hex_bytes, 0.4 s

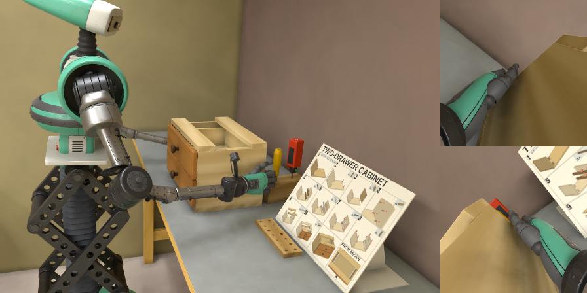R 155 528 1401, 1 15 99, 100 0 -1, 0, tips 64 96 79, 23 81 105, 4 85 111, -14 81 106, -31 69 91. L 45 569 1707, 62 15 -77, -78 0 -63, 0, tips 64 -96 80, 23 -81 105, 5 -84 111, -14 -81 107, -31 -69 91. Base. Camera 646, 2 30 95, 100 -5 0

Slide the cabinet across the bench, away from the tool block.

8047DD7EC800800800FFF80080080080D7FC7F58008008008057DC7FD7FE8087F37F78297F0800800800FFF80080080080080080080080080080681B7EE7F28077FD800800800
